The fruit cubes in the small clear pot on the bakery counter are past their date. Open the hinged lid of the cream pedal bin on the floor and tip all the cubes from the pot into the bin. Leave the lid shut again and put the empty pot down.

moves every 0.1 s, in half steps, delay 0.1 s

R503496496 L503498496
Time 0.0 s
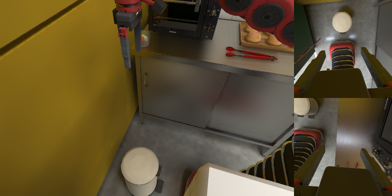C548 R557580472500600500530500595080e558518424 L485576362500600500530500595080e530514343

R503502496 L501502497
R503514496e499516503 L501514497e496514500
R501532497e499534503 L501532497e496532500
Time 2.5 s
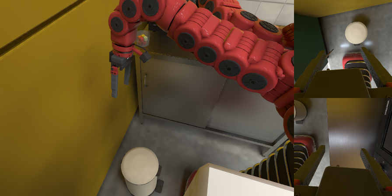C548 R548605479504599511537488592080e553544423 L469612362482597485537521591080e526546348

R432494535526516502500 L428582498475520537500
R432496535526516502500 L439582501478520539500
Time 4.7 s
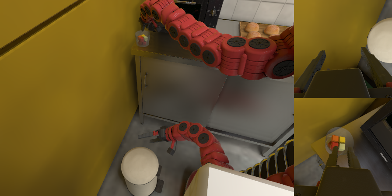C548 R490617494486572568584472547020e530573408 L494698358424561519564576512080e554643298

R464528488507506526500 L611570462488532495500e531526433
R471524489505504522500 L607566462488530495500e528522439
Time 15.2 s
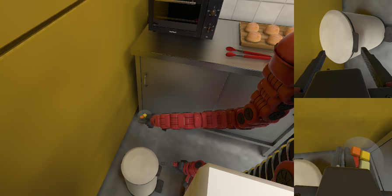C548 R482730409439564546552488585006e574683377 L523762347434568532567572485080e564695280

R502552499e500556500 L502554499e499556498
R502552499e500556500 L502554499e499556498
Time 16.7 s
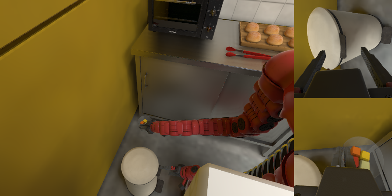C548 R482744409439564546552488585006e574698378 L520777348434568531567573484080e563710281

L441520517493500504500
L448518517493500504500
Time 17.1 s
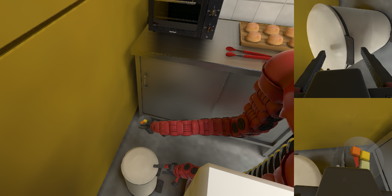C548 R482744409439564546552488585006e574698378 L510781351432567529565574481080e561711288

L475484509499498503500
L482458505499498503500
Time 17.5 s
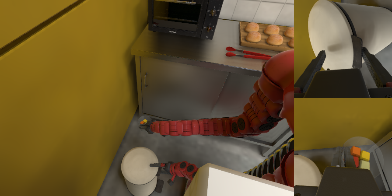C548 R482744409439564546552489585006e574698378 L506780352430567527564575480080e559710290

L475390509498496505500
L467382511
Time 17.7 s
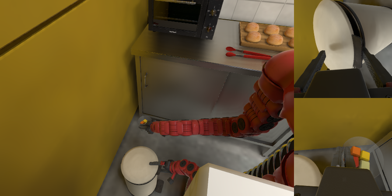C548 R482744409439564546552488585006e574698378 L505773352430567526564575480080e557707289

L455382513499496507500e454446507
L446382514499496507500
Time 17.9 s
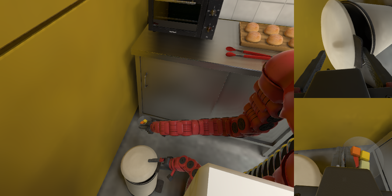C548 R482744409439564546552488585006e574698378 L503763353429566525563575480080e554704288

L439386518499496507500
L434390518498496505500
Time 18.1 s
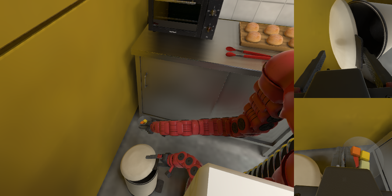C548 R482744409439564546552488585006e574698378 L497751355428565525562576481080e547696290

L427394522501496506500
L418398525501496506500
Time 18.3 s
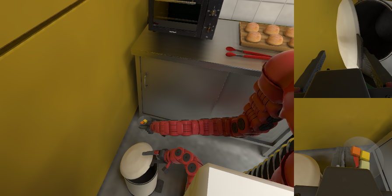C548 R482744409439564546552488585006e574698378 L493745356427565524562576481080e546694291

L411408526
L405416527502498504500
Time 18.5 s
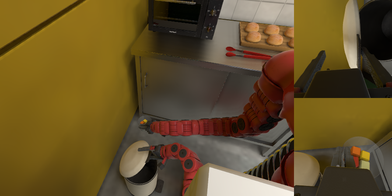C548 R482744409439564546552488585006e574698378 L485734359426563523561577482080e540688294

L400426530
L398434531505500504500
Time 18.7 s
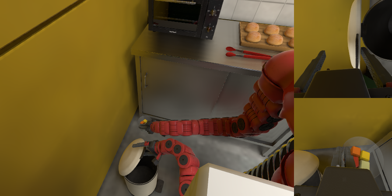C548 R482744409439564546552488585006e574698378 L479729361426563523560578482080e538686296

L405444531
L414458527505500502500
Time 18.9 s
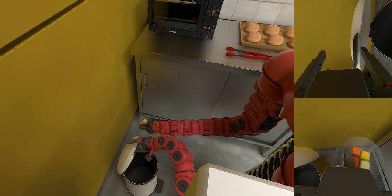C548 R482744409439564546552488585006e574698378 L470724363425563523560578483080e534682299

L428468523505500502500e480488534
L443478517
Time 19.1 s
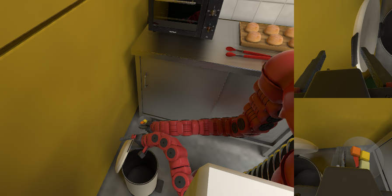C548 R482744409439564546552489585006e574698378 L461719366425562524560578484080e530679304

L467486511
L487494505501502502500
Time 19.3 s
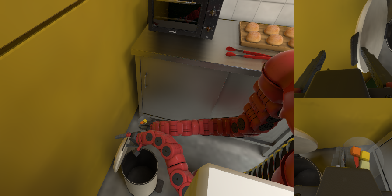C548 R482744409439564546552488585006e574698378 L457718367425562524560579485080e529679306

L499496503
hold
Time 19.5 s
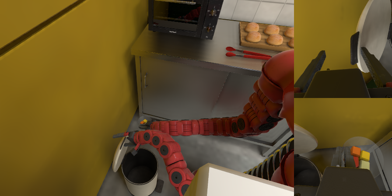C548 R482744409439564546552489585006e574698378 L455718368425561524560579485080e529679307

hold
hold
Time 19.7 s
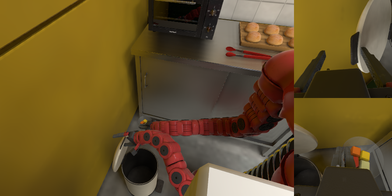C548 R482744409439564546552489585006e574698378 L455717368425561525559579485080e529679306

R486506467493506504500
R473514430483512507500
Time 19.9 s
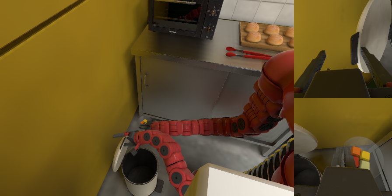C548 R482744409439564546552489585006e574698378 L455717368425561525559579485080e529679306

R461522396476518511500
R460522378473520513500
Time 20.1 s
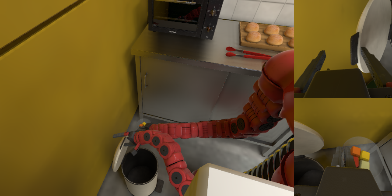C548 R478746400439565545557497582006e570700371 L455718368425561525559579485080e529679306

R463524374467520516500
R467524377464520517500
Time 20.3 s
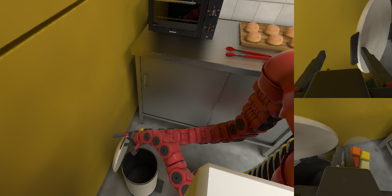C548 R476748392439566543560504580006e568701367 L455718368425561525559579485080e529679306

R466518389460520519500
R467514399461518521500
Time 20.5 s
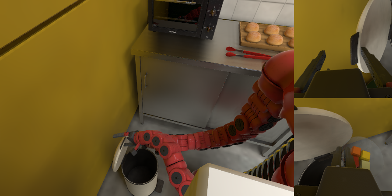C548 R473750382438568540565515575006e566703359 L455717368425561525559579485080e529679306

R470508412461516524500
R474506423461514524500
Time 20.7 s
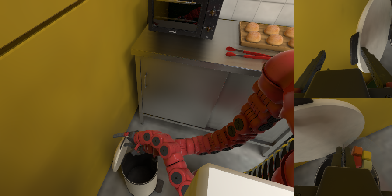C548 R470751374436568536567527569006e564703353 L455718368425561525559579485080e529679306

R477506433462514526500
R482504442462514526500
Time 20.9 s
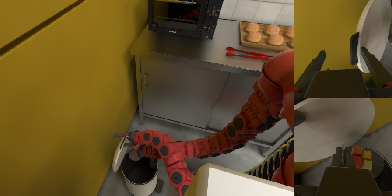C548 R468752368433567531568539562006e564704349 L455717368425561525559579485080e529679306

R484504450463514527500
R489502456463512527500
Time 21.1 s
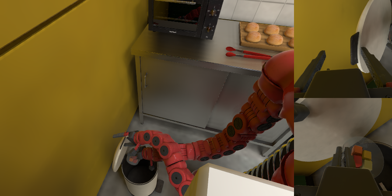C548 R466753363429565527567551554006e564704346 L455718368425561525559579485080e529679306

R491500466463512527500
R496500472461512528500
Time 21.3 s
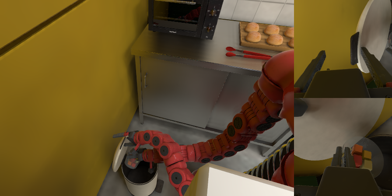C548 R465753359425562523565561545006e565705344 L455718368425561525559579485080e529679306

R500498484462512530500
R502498492462512530500
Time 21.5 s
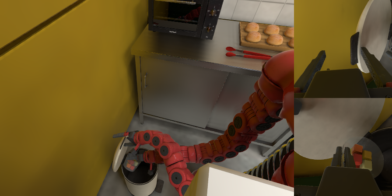C548 R464753357421558519561571535006e567706343 L455717368425561525559579485080e529679306

R505496502464512531500
R509496509464512531500
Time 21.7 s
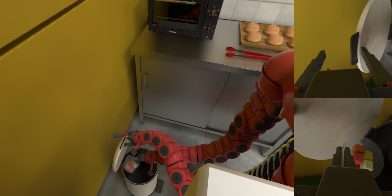C548 R464753356417553515556579525006e570708343 L455717368425561525559579485080e529679306

R515496515465514533500
R518494520465514533500
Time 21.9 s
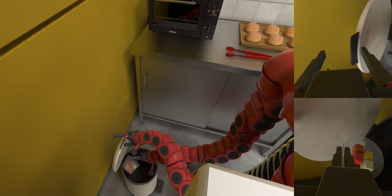C548 R465753357412546513547587512006e574710343 L455718368425561525559579485080e529679306

R520494523465514533500
R522494524465512533500
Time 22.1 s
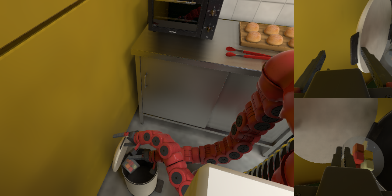C548 R466753358409541513541591504006e575711344 L455717368425561525559579485080e529679306

R523496526467512532500
R526498527467514532500
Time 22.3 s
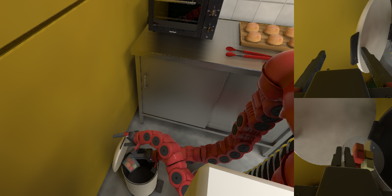C548 R468753360407534512533594493006e578712345 L455717368425561525559579485080e529679306

R526496527464514531500
R528500526464514531500
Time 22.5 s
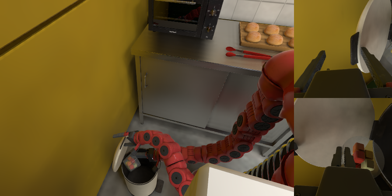C548 R470752362404526513524596482006e580714347 L455718368425561525559579485080e529679306

R527500524464512531500
R527498524464512531500
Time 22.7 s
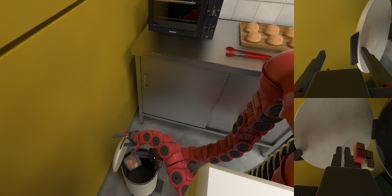C548 R473753365403517515512594469006e582716348 L455717368425561525559579485080e529679306

R528500521465512528500
R528498521467510527500
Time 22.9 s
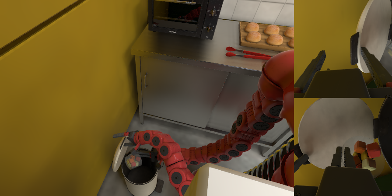C548 R474753367402512516505592461006e583717349 L455718368425561525559579485080e529679306

R527500520471510525500
R523498517475508521500
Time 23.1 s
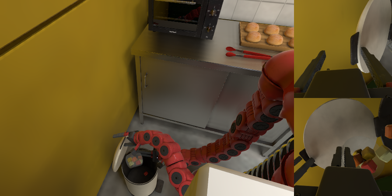C548 R477753368402506518496588453006e583718350 L455717368425561525559579485080e529679306

R517500511484506513500
hold
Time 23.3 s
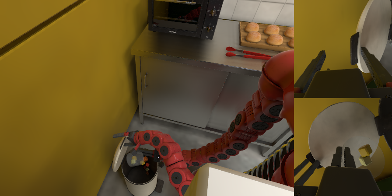C548 R479753370402502521490583446006e583719350 L455717368425561525559579485080e529679306

hold
hold
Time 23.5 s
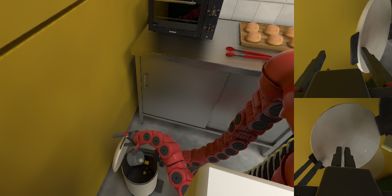C548 R479753370402501521489583445005e583719351 L455717368425561525559579485080e529679306

hold
hold
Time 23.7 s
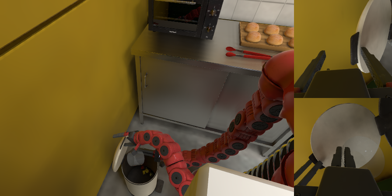C548 R479753370402501521489583445005e583719351 L455717368425561525559579485080e529679306

hold
R499498498
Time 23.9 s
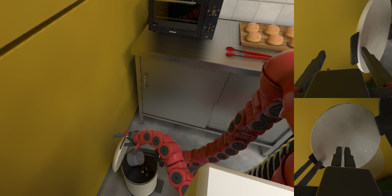C548 R479753370402501521489583445005e583719351 L455717368425561525559579485080e529679306

hold
hold
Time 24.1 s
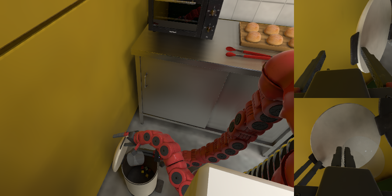C548 R479753370402501521489583445005e582719351 L455717368425561525559579485080e529679306

hold
R503490514508502493500
R507482533516504487500
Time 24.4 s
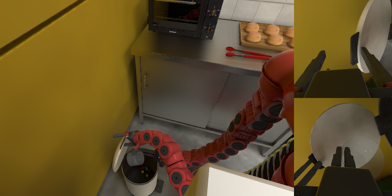C548 R479753370402501521489583445005e582719350 L455718368425561525559579485080e529679306

R514468550523508480500
R521458559528510476500
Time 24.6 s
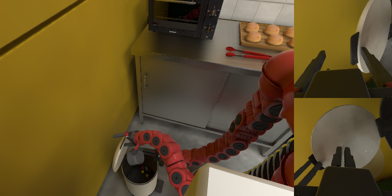C548 R479752372403503522491585448005e584719351 L455718368425561525559579485080e529679306

R522448565530510472500
R524444569532510471500
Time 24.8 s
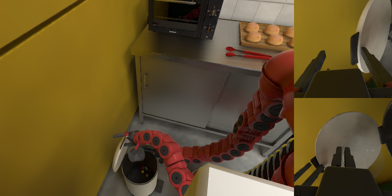C548 R480749377403508525496589455005e588718350 L455718368425561525559579485080e529679306

R522440573531508469500
R520440574530508468500
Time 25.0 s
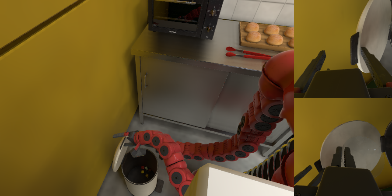C548 R482745382405514528503593463005e591716351 L455717368425561525559579485080e529679306

R516438575530508468500
R513434577530510468500e491472530 L500500500
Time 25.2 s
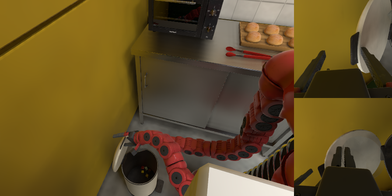C548 R484740389407521531511595471005e593714352 L455718368425561525559579485080e529679306

R508430578530510468500e484470541 L498516501500502500500
R507424579530510468500e477466549 L496534502
